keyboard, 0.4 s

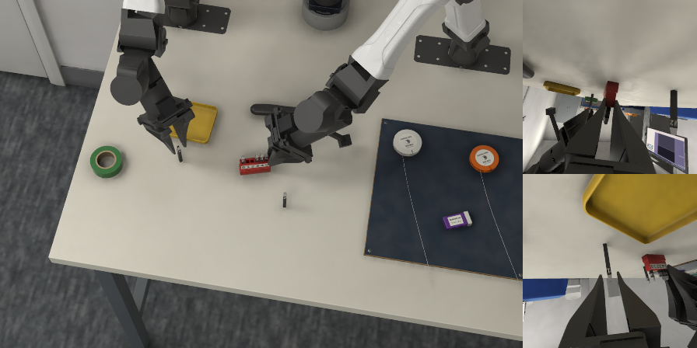R -165 1464 799, 43 70 -56, 80 -1 61, 22. L 19 1485 781, -78 62 -10, 13 0 -99, 14. Camera 2323, 0 89 45, 100 0 0

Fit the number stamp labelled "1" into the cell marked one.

R> d2 f2 s1 j1 L> x2
